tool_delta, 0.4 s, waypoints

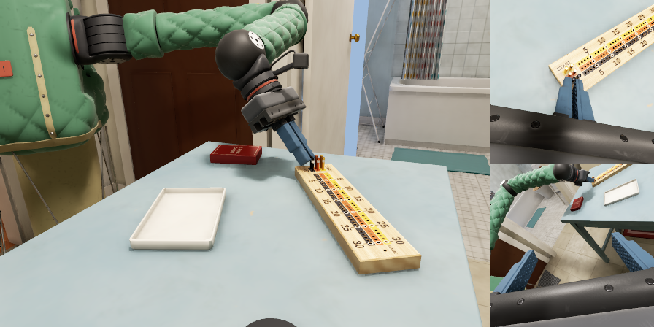R -520 -20 479, 85 39 36, 22 36 -91, 110. L 94 199 562, 50 77 -39, -62 0 -78, 4. Camera 1038, -1 35 94, 100 3 0

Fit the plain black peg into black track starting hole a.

R500500500500500500500 L500499499500500500514
